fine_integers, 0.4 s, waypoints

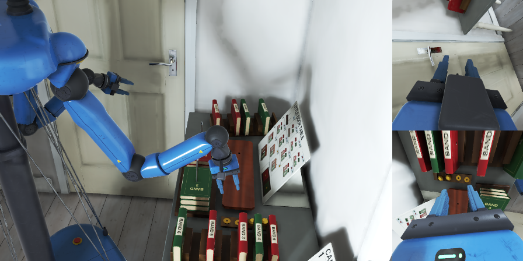R 471 -550 232, 20 -13 -97, -85 48 -24, 46. L 482 231 268, 86 0 -50, -50 1 -86, 43. Base. Camera -256 -1354 1209, 48 67 -57, 82 -58 2
47062,-54999,23193,-15171,26045,-3243,4580,48221,23120,26777,-15795,15873,-9058,4254,0,0,0

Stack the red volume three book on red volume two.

45136,-66343,15751,-13215,28514,-17,4580,48230,23130,26773,-15800,15869,-9052,4254,-1,5,0
